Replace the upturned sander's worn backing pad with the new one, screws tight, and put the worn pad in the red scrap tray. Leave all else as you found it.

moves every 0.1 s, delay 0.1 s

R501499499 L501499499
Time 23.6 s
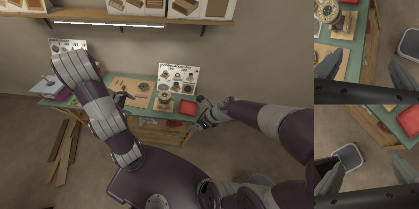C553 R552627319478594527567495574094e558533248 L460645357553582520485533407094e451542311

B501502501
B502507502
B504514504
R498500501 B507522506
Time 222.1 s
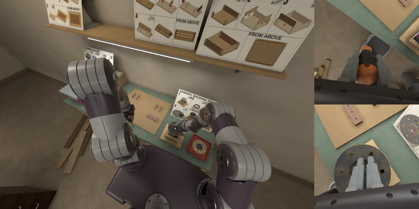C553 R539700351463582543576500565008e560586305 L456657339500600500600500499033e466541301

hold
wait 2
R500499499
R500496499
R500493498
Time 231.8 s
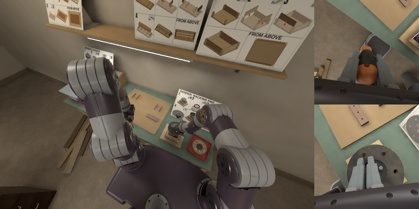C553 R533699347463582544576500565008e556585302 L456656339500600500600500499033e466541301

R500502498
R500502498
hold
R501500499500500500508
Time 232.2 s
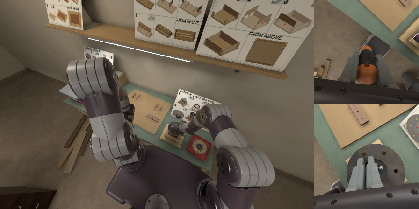C553 R533700347463582544576500565008e556586302 L456656339500600500600500499033e466541301

hold
hold
hold
R500498498
R500496498
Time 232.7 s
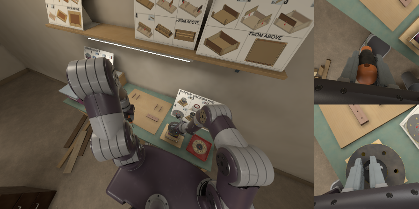C553 R533700347463582544576500565016e556586302 L456656339500600500600500499033e466541301

R500494498
R501489498
R504485498500501500500e502486499 Le500500499
R511486494500502500500
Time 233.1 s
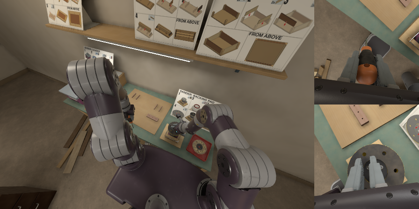C553 R533698347463582544576500565016e556584301 L456656339500600500600500499033e466541301

R519491489500504500516
R531495483500506500500
R542497479500508500500
R552499473500511500500
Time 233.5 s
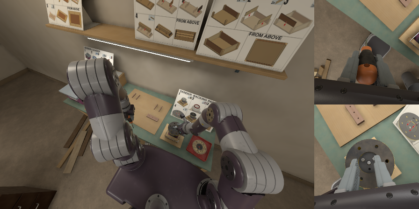C553 R541694343466582546580500561032e561579299 L456657339500600500600500499033e466541301

R558500470500512500500
R561500468500513500500
R561500468500513500500
R559503470500513500500
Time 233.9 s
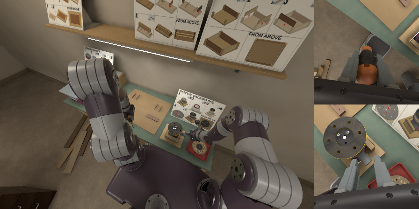C553 R564693332473582551588500547032e577578292 L456657339500600500600500499033e466541301

R556507472499512500500
R547515476499510499500
R536525481500508499500
R523537488500505499500
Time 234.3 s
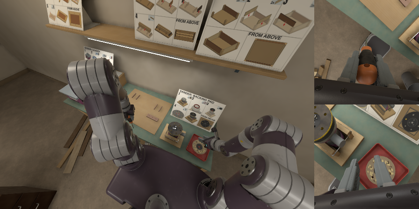C553 R587697321481582555595501532032e594581283 L456657339500600500600500499033e466541301

R514545493499503499500
R506551496
R502552498
R499546498e506547506 Le499500500
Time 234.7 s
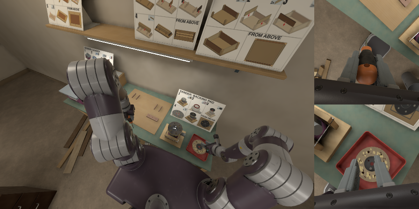C553 R594715317484582555596501527032e602598283 L456657339500600500600500499033e466541301

R499537498
R500525499
R500515499
R500506499
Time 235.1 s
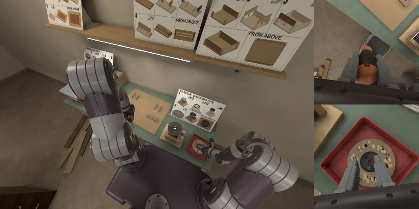C553 R594731317484582555596501527032e604614284 L456656339500600500600500499033e465541301

hold
hold
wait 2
R499500500
hold
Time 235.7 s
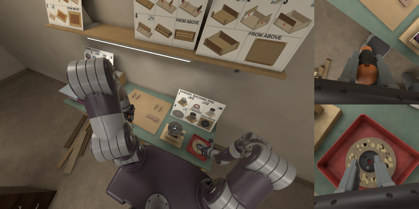C553 R594732317485582555596500527032e604616285 L456656339500600500600500499033e466541301

hold
hold
R499501499500500500496
R499504498
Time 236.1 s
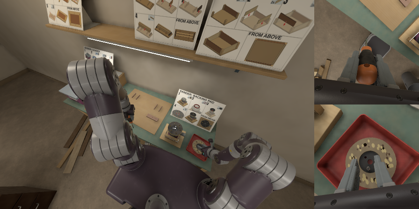C553 R594733317485582555596500527029e603616285 L456656339500600500600500499033e466541301

R500508498500500500496
R500510498
R500509499501500500496
R500506498
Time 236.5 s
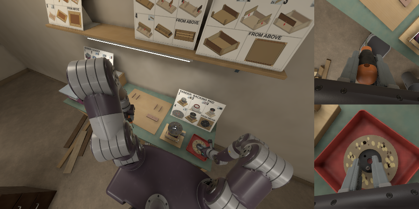C553 R594736317484582555596500527020e604619285 L456656339500600500600500499033e466541301

hold
R500500499
R500499499500500500496
hold
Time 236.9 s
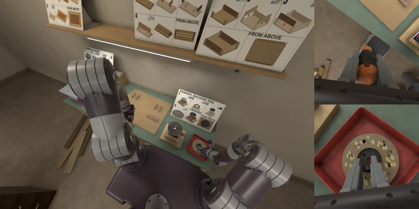C553 R594738317484582556596500527016e604621284 L456656339500600500600500499033e466541301

R500499499500501500496
hold
R499499500500500500497
hold
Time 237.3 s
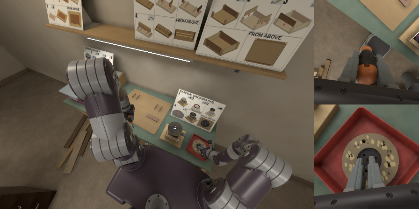C553 R594738317485582556597500526009e604621284 L456656339500600500600500499033e466541301

R499499499500500500497
hold
hold
hold
R500497499
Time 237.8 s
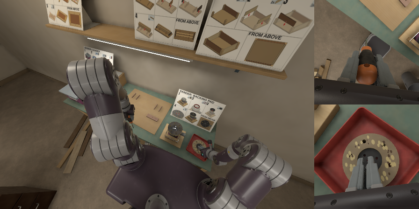C553 R594737317485582555596500526008e604621284 L456656339500600500600500499033e466541301

R500494499
R500489499
R500484499
R500477500
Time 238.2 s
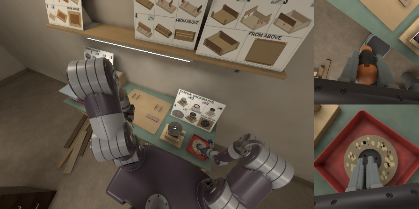C553 R594734317485582555596500526008e604619284 L456656339500600500600500499033e465541301

R499471500
R499461499
R499452499
R499445500500499500500
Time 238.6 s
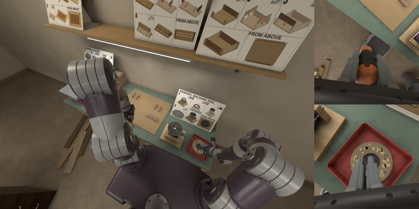C553 R594720317485582555597500526008e603607284 L456656339500600500600500499033e465541301

R497443501
R490447504500497500500
R481456508500495501500
R469467514500493501500
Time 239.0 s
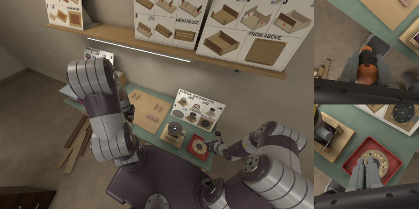C553 R592698318485582555596499528008e598584281 L456656339500600500600500499033e466541301

R459478520500491501500
R449488525500488501500
R442495529500486501500
R438498530501485500500
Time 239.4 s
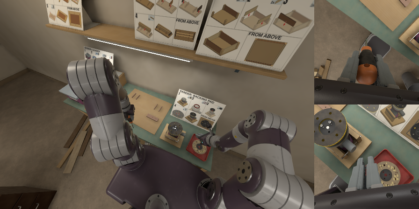C553 R573690327477582552591500541008e585574286 L456656339500600500600500499033e466541301

R438499530501485500500
R444499526501487501500
R451500523500488501500
R463503517500491501500
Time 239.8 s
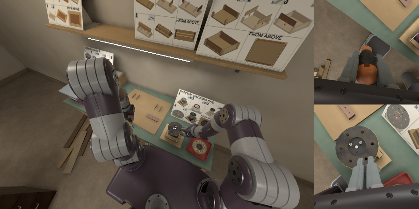C553 R549690339467582546582500558008e568575294 L456656339500600500600500499033e466541301

R473507512501493501500
R485511506501496501500
R494514502
R499512499
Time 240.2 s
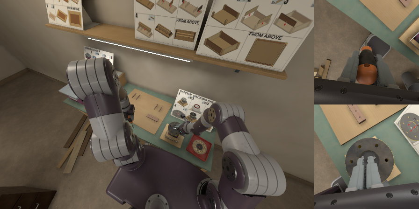C553 R539694344463582544576500565008e561579299 L456656339500600500600500499033e466541301

R500508499
R500503499
R500501498
hold
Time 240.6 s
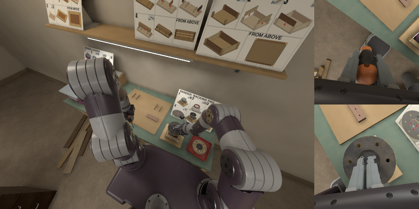C553 R539697344463582544576500565008e560583301 L456656339500600500600500499033e466541301

hold
hold
hold
hold
R501499498
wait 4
R501499499
hold
R501500499
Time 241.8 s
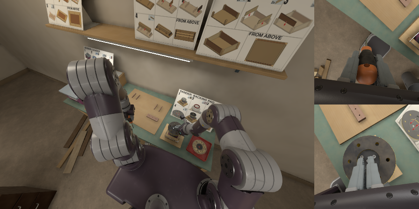C553 R539697344463582544576500565008e561583300 L456656339500600500600500499033e466541301

R500501499
R500502499
R500503498
R501502498
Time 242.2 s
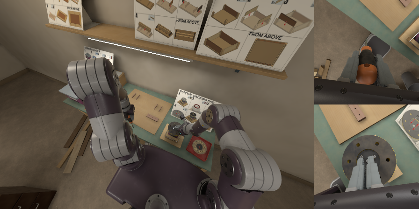C553 R539698344463582544576500565008e561584301 L456656339500600500600500499033e466541301

R501501499
hold
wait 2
R500500499
R500501499
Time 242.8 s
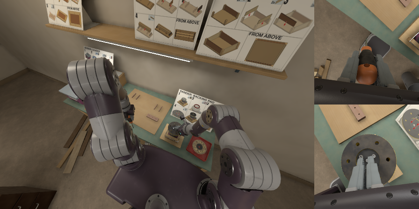C553 R539699344463582544576500565008e561584301 L456656339500600500600500499033e466541301

R500502498
R500502498
hold
R501500499500500500508
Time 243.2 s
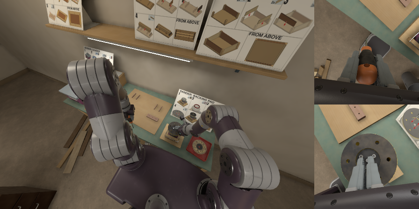C553 R539700344463582544576500565008e561585301 L456656339500600500600500499033e466541301

R501499499
hold
hold
hold
R500496498
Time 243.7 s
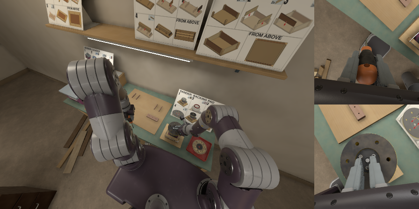C553 R539700344463582544576500565016e561585301 L456656339500600500600500499033e466541301

R500491498500500500528
R501484499
R504478499
R512475499501500501500
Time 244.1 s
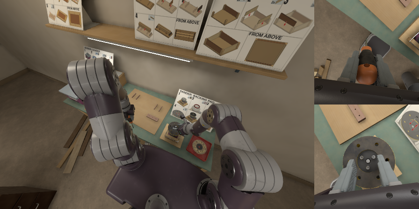C553 R540695344463582544576500565044e561582300 L456656339500600500600500499033e466541301

R521473500502501501500
R533470499503502502500
R544468496503503502500
R550467490503503502500 L503498500500501500500
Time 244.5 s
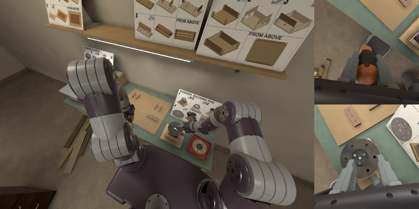C553 R550684344462580547578499563044e567573296 L456657339500600500600500499033e466541301

R552467484503503501500 L506498503500503500500
R550467477503503501500e531473474 L512498509500506500500e501500501
R548469471502503500500 L519499514501509500500
R545470465500503500500 L529498520501513500500
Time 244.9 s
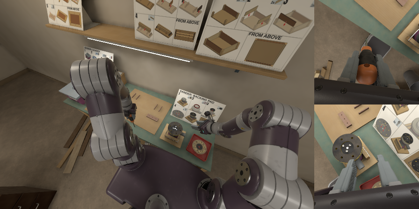C553 R571670337463577552580498559044e580562286 L459656342500600500600500493033e467542302

R542473460499503500500 L538498524500516500500
R538474455498504499500 L546498524500518499500
R533476451497504499500 L551498521501519499500
R526479448496503499500 L554498517501520499500
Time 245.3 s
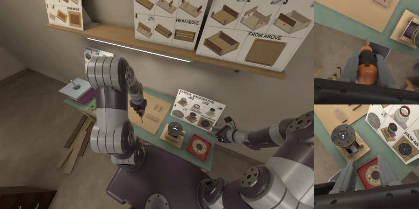C553 R588658320467578554583497555044e587552270 L475656352499600499595501470033e472544308

R520482448495503499500 L556498512500519498500
R513487456495503499500 L557499507500518498500
R507491467496502500500 L557499502500518499500
R503495480497501500500e497496492 L558499498500518499500e528503507
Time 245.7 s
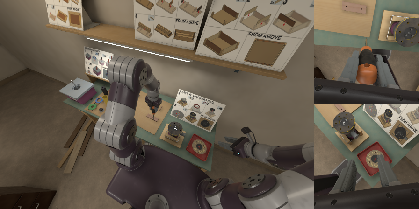C553 R596652301471581551586499551044e586544257 L498656357499600500584501445033e482546313

R501498491e497499496 L558499494500518498500
R500500497e498501499 L557500489500517498500
L554500485500516499500
L548499483500515499500
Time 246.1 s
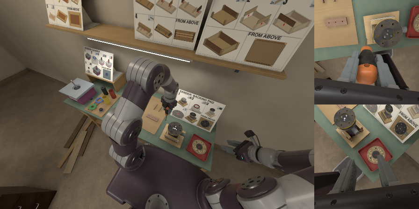C553 R597651297471582550586500550044e584543253 L522656354499600500568501426033e493548314

L541500482500513499500
L531502484500510499500
L521505488499507499500
L511509493499504499500
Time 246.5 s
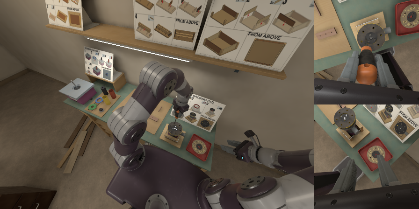C553 R597651297471582550586500551044e584543254 L538657348499600501554501416033e502551312

L504511497
L500510498
L498506499
L498502499
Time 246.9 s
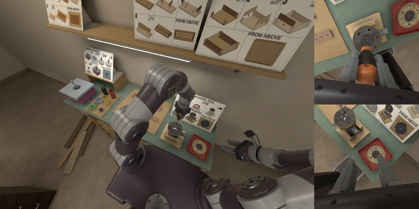C553 R597651297471582550586500551044e584543253 L540662347499600500552500415033e505553313

hold
hold
hold
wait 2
R497499499 L497499500
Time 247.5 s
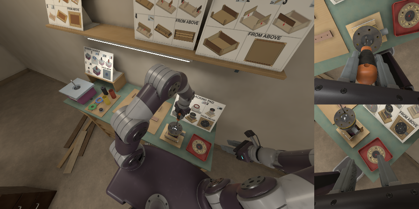C553 R597651297471582550586500551044e584543253 L540662347500600500552500415033e505554313

hold
R497499500 L497499499
hold
hold
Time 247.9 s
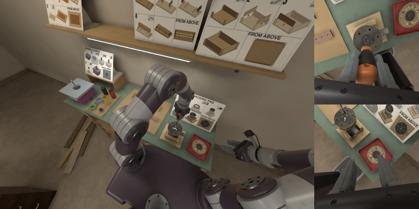C553 R596651297471582550586500551044e584543253 L540662347500600500552500415033e505554313

L499501499
L499503499
L499504500
L499503500
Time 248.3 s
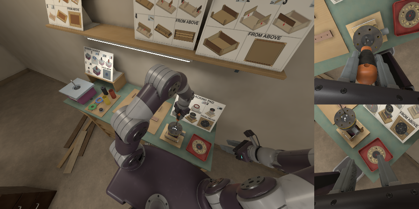C553 R596651297471582550586500551044e584543253 L540663347499600500552500415033e506554314

L499502499
hold
hold
hold
L499500500
